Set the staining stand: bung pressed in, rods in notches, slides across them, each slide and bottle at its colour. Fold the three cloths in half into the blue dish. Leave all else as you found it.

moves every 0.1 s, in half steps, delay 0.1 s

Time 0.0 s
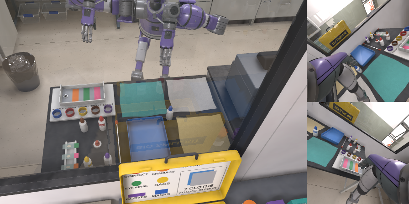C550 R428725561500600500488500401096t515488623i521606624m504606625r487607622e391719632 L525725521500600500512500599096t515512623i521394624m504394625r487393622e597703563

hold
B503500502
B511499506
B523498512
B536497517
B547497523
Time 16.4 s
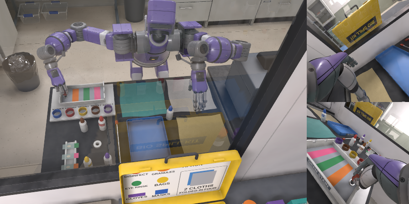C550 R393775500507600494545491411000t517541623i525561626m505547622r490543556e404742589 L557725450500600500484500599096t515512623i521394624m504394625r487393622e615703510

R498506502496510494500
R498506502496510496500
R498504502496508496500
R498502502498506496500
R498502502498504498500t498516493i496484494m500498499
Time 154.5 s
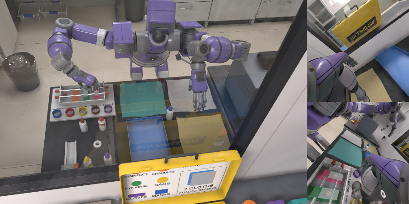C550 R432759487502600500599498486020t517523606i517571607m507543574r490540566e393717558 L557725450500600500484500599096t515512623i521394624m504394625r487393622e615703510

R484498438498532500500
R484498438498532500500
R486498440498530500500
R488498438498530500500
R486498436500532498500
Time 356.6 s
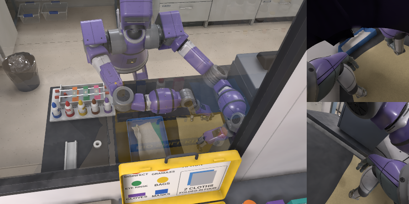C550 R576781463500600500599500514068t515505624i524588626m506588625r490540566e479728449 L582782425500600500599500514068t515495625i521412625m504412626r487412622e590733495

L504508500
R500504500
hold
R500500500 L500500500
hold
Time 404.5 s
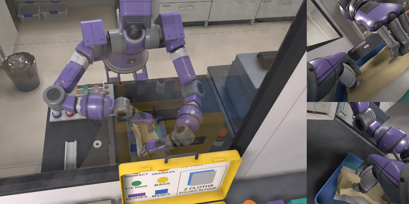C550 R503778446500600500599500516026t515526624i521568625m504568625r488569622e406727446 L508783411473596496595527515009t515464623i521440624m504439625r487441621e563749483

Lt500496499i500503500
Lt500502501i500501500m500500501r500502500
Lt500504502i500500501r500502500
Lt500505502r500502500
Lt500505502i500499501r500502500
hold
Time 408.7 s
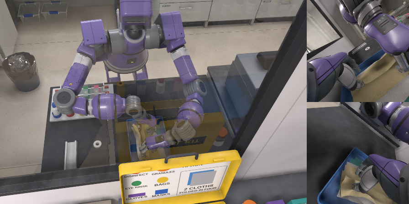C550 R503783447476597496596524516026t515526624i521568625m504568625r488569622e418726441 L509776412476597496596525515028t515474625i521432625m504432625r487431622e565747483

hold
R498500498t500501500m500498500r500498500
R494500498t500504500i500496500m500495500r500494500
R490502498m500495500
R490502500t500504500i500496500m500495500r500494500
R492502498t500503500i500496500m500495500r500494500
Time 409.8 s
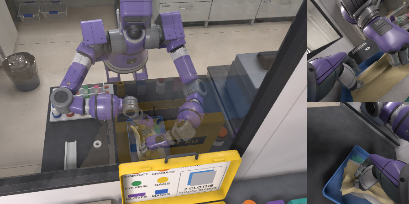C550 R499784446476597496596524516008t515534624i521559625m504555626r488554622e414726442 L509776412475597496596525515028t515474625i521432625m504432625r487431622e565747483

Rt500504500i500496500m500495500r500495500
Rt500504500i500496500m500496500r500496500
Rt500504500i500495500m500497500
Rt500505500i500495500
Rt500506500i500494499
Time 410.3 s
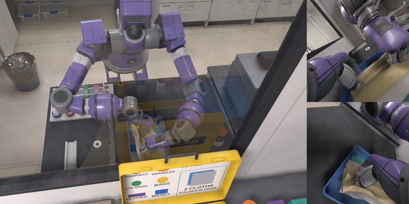C550 R499784446476597496596524516000t515539625i521553626m504549626r488547622e414726442 L509776412476597496596525515028t515474625i521432625m504432625r487431622e565747483

Rt500507499
Rt500508497m501497498
Rt501519493i499488496m501494497
Rt503529487i498483492m501491495
Rt503532485i497481492m501490495
hold
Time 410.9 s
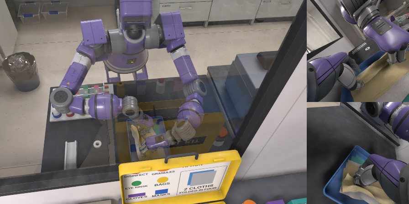C550 R499784446476597496596524516000t515541625i521551626m504547625r488547621e414726442 L509776412475597496596525515028t515474625i521432625m504432625r487431622e565747483

hold
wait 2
R500498500
R500494500
R500490498
R500486498
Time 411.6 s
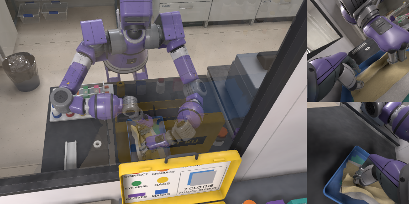C550 R499783446476597496596524516000t516541625i522550626m505547626r488547621e414726442 L509776412475597496596525515028t515474625i521432625m504432625r487431622e565747483

R502484500
R502484500e502486496
R502484500
R502484500
R500488500
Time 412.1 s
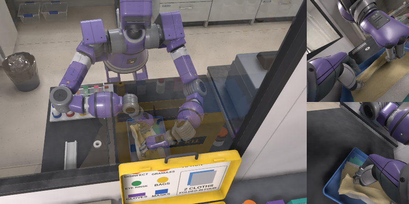C550 R500779446476597496596524516000t516541625i522550626m505547626r488547621e415723441 L509776412476597496596525515028t515474625i521432625m504432625r487431622e565747483

R500490500
hold
hold
hold
L502502500
R502498500 L504504502
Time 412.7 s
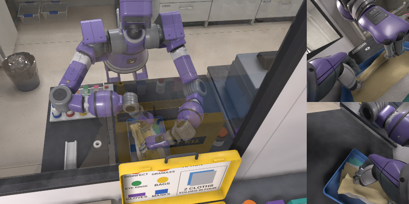C550 R500777446476597496596524516000t516541625i522550626m505547626r488547621e415722441 L509776412475597496596525515028t515474625i521432625m504432625r487431622e565747483

L506508504
R502496500 L506510504
R502496502 L506510504
R502494502 L506510504
R502494500 L504510504
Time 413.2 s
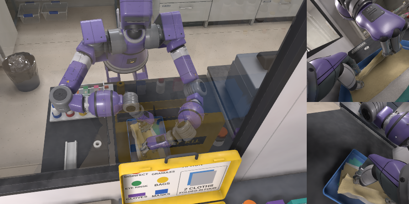C550 R500777446476597496596524516000t516541625i522550626m505547626r488547621e415722441 L510778412475597496596525515028t515474625i521432625m504432625r487431622e566748484

R502494500 L502510502500500502500
R502496500 L502510502500500504500
R502496500 L502510502500500506500
R502496500 L500510502500500506500
R502496500 L500510502
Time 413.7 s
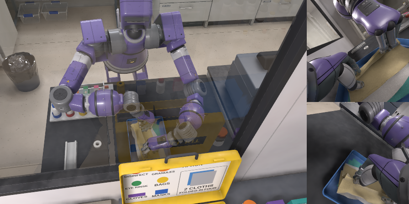C550 R501775446476597496596524516000t516541625i522550626m505547626r488547621e415721440 L511780413473596496595527515028t515474625i521432625m504432625r487431622e566749485

L500508502500500504500
R500498502
R500498502 L500502500
R500498500
hold
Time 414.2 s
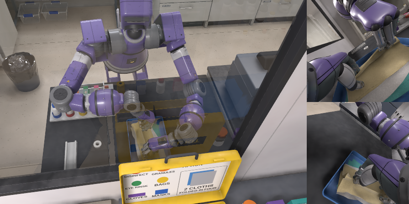C550 R501774446476597496596524516000t516541625i522550626m505547626r488547621e416721440 L511782414470595496594530515028t515474625i521432625m504432625r487431622e566750486

hold
hold
L498500500t500493500i500505500m500505500r500506500
L494500498
L492498498t500493500i500505500m500505500r500506499
L492498498t500494500i500505500m500505500r500506500
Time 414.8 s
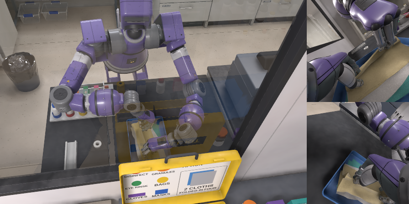C550 R501774446476597496596524516000t516541625i522550626m505547626r488547621e416721440 L510782413470595496594530515017t515469625i521436625m504436625r487437622e566750486

L494498500t500494500i500505500m500505500r500506500
L494500500t500494500i500506500m500506500r500505500
L494498500t499494500i500506500m500506500r500506500
L494498498t499494500i500506500m500506500r500506500
L496498498t500493500i500506500m500506500r500506500
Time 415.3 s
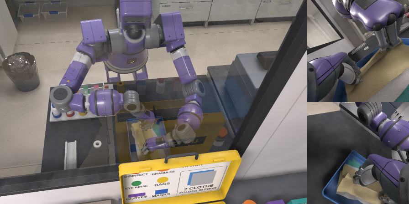C550 R501774446476597496596524516000t516541625i522550626m505547626r488547621e416721440 L508782413470595496594530515000t515460625i521445626m504445626r487446622e565750486

L498500500t500494499i500507499m500506500r500506500
Li500508498m500506500
Lt501487496i499508497m501503498
Lt502476491i498513495m501505496
Lt503466486i497519492m501508495
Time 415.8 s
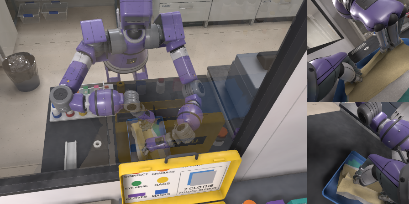C550 R501774446476597496596524516000t516541625i522550626m505547626r488547621e416721440 L508781413470595496594530515000t515459626i522447626m504449626r487453622e564750485

Lt504465484i497521491m501510495
hold
Lt504467485
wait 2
L500498500
L500494500
R500498500 L502488500
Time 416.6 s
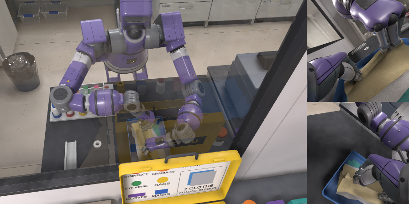C550 R501774446476597496596524516000t516541625i522550626m505547626r488547621e416721440 L508781413470595496594530515000t515457625i522447626m505449626r487453622e564750485

R500496500 L502484500
L502484500
R498498500 L502484500e512492500
R498498500 L502484500
R498496500 L504484500
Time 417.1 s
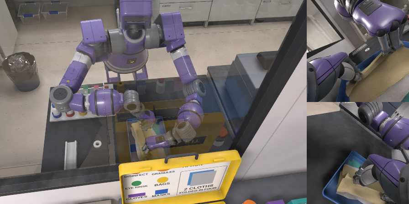C550 R501774446476597496596524516000t516541625i522550626m505547626r488547621e416721440 L508778413470595496594530515000t514457625i522447626m505449626r487453622e566749485

L502484500
R500496500 L502484500
R500498500 L500488500
R500498500 L500492500
L500496500
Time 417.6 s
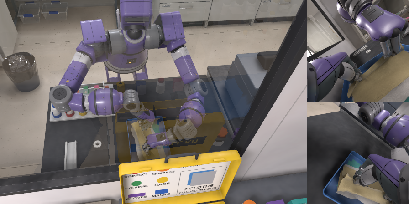C550 R500773446476597496596524516000t516541625i522550626m505547626r488547621e415721440 L509774413470595496594530515000t514457625i522447626m505449626r487453622e567748484

hold
hold
R498500500500500498500 L500500500
R496502498 L498500500500500498500
R494502498500500496500 L494500498500500496500
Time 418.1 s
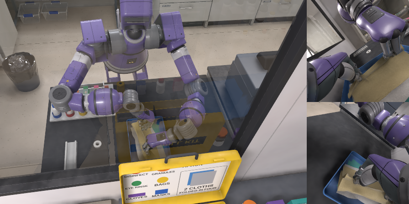C550 R500773446477597496596523516000t516541625i522550626m505547626r488547621e415721440 L509773413470595496594530515000t514457625i522447626m505449626r487453622e567747484

R492502498500500494500 L490502498500500494500
R492502498500500494500 L490502498500500492500
R492502498502500494500 L490502500500500492500
R494502498 L492500500500500494500
R492502500502500496500 L492500500500500494500
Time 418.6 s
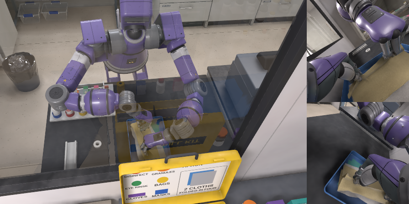C550 R499773446481598497597519516000t516541625i522550626m505547626r488547621e411721442 L507774413476597496596524515000t514457625i522447626m505449626r487453622e566746483

R492502500500500494500 L492500498500500494500
R492502498500500494500 L490502498502500494500
R492504496500502494500 L492502498502500492500
R492504498502502494500 L492502500500500492500
L492500500500500494500
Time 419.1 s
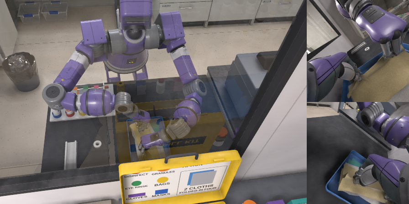C550 R497774445486599497598514515000t516541625i522550626m505547626r488547621e407722444 L505774412482598497597518516000t514457625i522447626m505449626r487453622e565745481

R496500500500498496500 L494500500
hold
hold
R500500500
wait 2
L498500500500500498500
R498502500500502498500 L496502498500500496500
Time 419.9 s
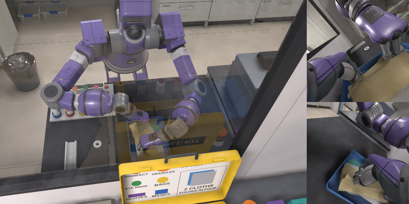C550 R496774445488599498598512516000t516541625i522550626m505547626r488547621e405723445 L504774412484599497597516516000t514457625i522447626m505449626r487453622e564745480

R496502500502502496500 L494502498500500494500
R494502498502500496500 L492502498502500494500
R494502498500500496500 L492502500502500494500
R494504500500500494500 L492502498502500494500
R494504500502500494500 L492502498500500494500
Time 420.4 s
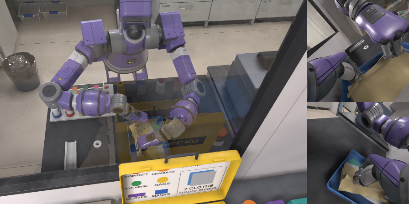C550 R495775445491600498598509515000t516540625i522550626m505547626r488547621e403723446 L503775412489599498598511516000t514457625i522447626m505449626r487453622e563743479

R494502500502500494500 L492502498500500494500
R496502500502500494500 L492502500500500492500
R496504500500500496500 L494502500502500492500
R494504498500500496500 L492502500502500494500
R494502498500500494500 L492502498502500494500
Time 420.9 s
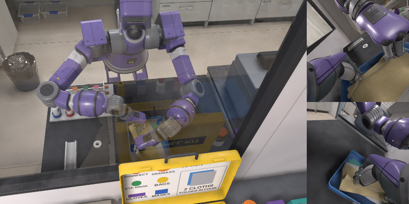C550 R494776445496600499599504516000t516541625i522550626m505547626r488547621e399724448 L501775412495600499599505516000t514457625i522447626m505449626r487453622e561742477

R494504500502500494500 L492504498500500494500
R494504500502500494500 L494504498500500494500
R496506500 L494504500500500494500
R496506498500500496500 L494504500502500492500
R496506498500500494500 L492506498502500492500
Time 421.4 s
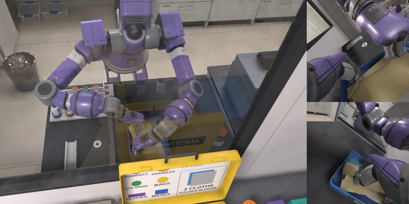C550 R493777445501600500599499516000t516541625i522550626m505547626r488547621e397724451 L499776412500600500599500516000t514457625i522447626m505449626r487453622e559741476

R496506498500500494500 L492506498500500494500
R496506500502500496500 L494506500500500496500
R498504500 L498504500500500496500
R498502500500500498500
hold
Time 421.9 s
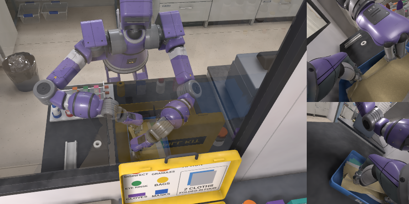C550 R492778445504600501599495516000t515541625i522550626m505547626r488547621e395725452 L498778411505600501599495516000t514457625i522447626m505449626r487453622e556740474

hold
hold
R502496500500500502500 L502498500500500502500
R506494502500500504500 L506494500500500504500
R508490502498500506500e512490488 L510490502500500506500
R510486502498500506500e516484484 L514486504500500508500
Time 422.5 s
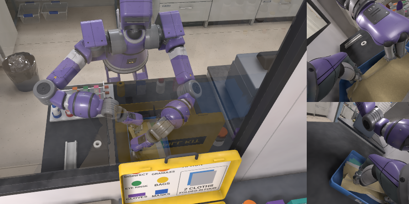C550 R492778445504600501599496516000t515541625i522550626m505547626r488547621e395725452 L499777411504600500599496516000t514457625i522447626m505449626r487453622e557740474

R512482502498500508500e520486482 L518482504498500510500
R516478504500500510500e528492480 L522478504498502512500
R520476504498500510500 L524478502498502510500
R520478504498500510500 L524478504500500510500
R520480504498500510500 L524478504500500508500
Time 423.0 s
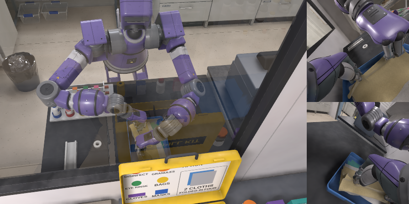C550 R496773445496600499599504516000t516541625i522550626m505547626r488547621e401722447 L503772412496600499599504515000t514456625i522447626m505449626r487453622e562740477

R522480504500500508500 L524478504500500508500
R524480504500500508500 L524480502498500508500
R524482504498500508500 L526482504498500508500
R526482504498500508500 L526482504500500508500
R526484504498500506500 L528484504500500506500
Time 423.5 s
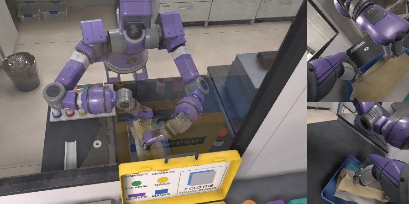C550 R501768446488599498598512516000t516541625i522550626m505547626r488547621e410720442 L509767413488599498598512515000t514457625i522447626m505449626r487453622e567740479

R524486504500500506500 L524486504500500506500
R518490504 L520488504
R514492502500500504500 L514492502500500504500
R510494500 L510494500
L506498500500500502500
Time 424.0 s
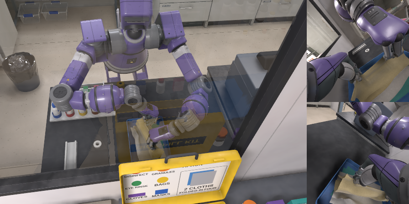C550 R506764447483599498597517516000t516541625i522550626m505547626r488547621e417718439 L514763414484599498597517515000t514457625i522447626m505449626r487453622e570740482

hold
hold
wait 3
R498502500 L498502500
R494504500500500502500 L494504500
R492506500 L490506498500500502500
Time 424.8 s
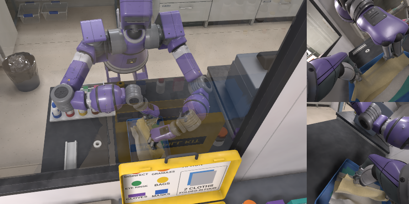C550 R507764447483598498597517516000t516541625i522550626m505547626r488547621e418718439 L515763414483598498597517515000t514457625i522447626m505449626r487453622e571740482

R488508498498500502500 L486508498498500504500
R484510498498500504500 L482510498498500504500
R482512496 L478512498500500504500
R482512496500500504500 L478514496500500504500
R482514496500500506500 L480514496500498504500
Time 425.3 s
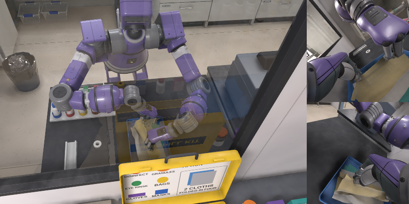C550 R503766447480598497597520516000t516541625i522550626m505547626r488547621e416718439 L511765414480598497597520515000t514457625i522447626m505449626r487453622e569742482

R482514498 L480514498498498504500
R482516498498500502500 L478516498
R482516498 L478516496
R484516498 L480516496
R486514496 L484516498
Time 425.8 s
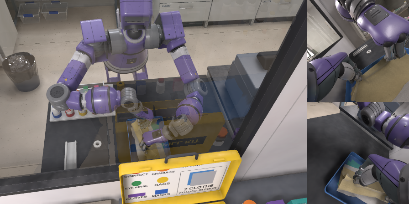C550 R499770446478597496596522515000t516541625i522550626m505547626r488547621e413719441 L505769413478597496596523516000t514457625i522447626m505449626r487453622e565745481

R488512496e488498504 L486514498
R492510498 L490510498e498498496
R494506500 L494506500
L498502500
hold
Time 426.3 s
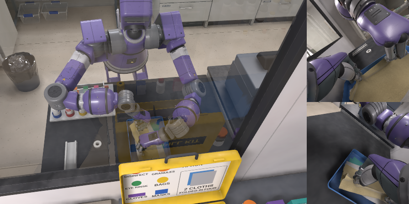C550 R496773445478597496596522515000t516541625i522550626m505547626r488547621e410720442 L502772412478597496596522516000t514457625i522447626m505449626r487453622e564745481

hold
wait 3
R500502498 L498502500
R498504498500500498500 L496504498502502498500
R496506498502500496500 L494508498502502496500
R492506498502500494500 L492508498502500494500
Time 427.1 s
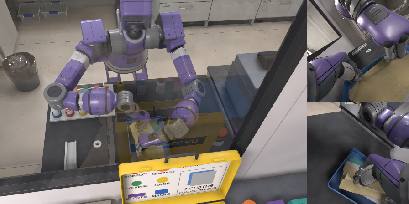C550 R495774445479598496596522515000t516541625i522550626m505547626r488547621e409720442 L502773412479598497596522515000t514457625i522447626m505449626r487453622e563745481

R492508498502500494500 L492508500500500492500
R494508500502500492500 L492506498500500494500
R496508500 L492508498502500494500
R496508500500500494500 L492510498502500494500
R494508498500500494500 L494508500500500494500
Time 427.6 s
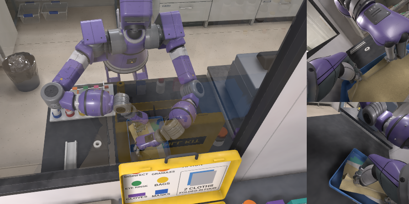C550 R494776445484599498597516516000t516541625i522550626m505547626r488547621e405721444 L500775412484599498598516516000t514457625i522447626m505449626r487453622e561744479

R494508498502500492500 L496508500500500494500
R496508500502500492500 L496508500500500494500
R496508500500500494500 L494508498502500494500
R498506500500500496500 L496508500502500494500
R500506500500500496500 L498506500
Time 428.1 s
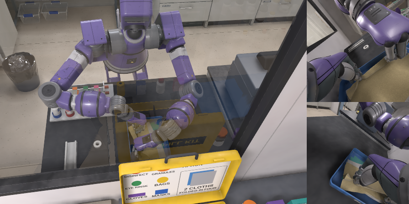C550 R493778445490599498598510516000t516541625i522550626m505547626r488547621e402723447 L499778412490599499598510516000t514457625i522447626m505449626r487453622e560744478

R500504500 L500502500500500498500
hold
hold
R498500500t503528487i497484493m500492495r500501500 L498500500t504470486i497518492m500508495r500499500
R496498498t501514493i498494497m499501498r499507501 L496500500t503485493i499506497m500501497r500494500
R496498498t500497498i499509501m499511499r500513500 L496500498t501505499i499495499m499492499r500488500
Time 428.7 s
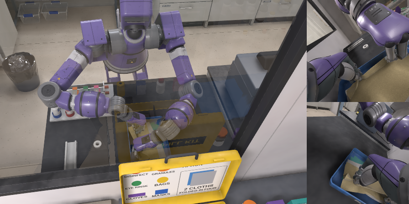C550 R493778445491600498598509516000t515541625i521550626m506548626r488547621e400723448 L498778412491600499598509516000t515456625i525448626m504448626r487452622e559743477

R496498498t500489500i500513501m499511499r500516501 L496500498t500514499i498489500m500489499r500486500
R496500500t500488500i500515500m499514500r500510500 L494500500t501516500i498489499m500490500r500490500
R496498500t500491501i500507499m499508501r500505500 L494500500t500511500i498493499m500495500
R496498500t500497500i500501499m499504501 L494500500t500503500
R496498500 Li500501500
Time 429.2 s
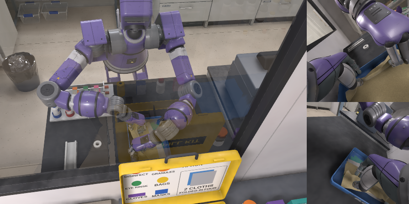C550 R492778445491600498598509516019t515530624i521565626m504563625r487563622e400723448 L497778411491600499598509516019t515470624i521436625m504436625r487437622e558743477

R496500500m500499500 L498498500
Ri500499500
hold
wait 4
R500500500500500502500
R500500500500500504500 L498500500498500504500
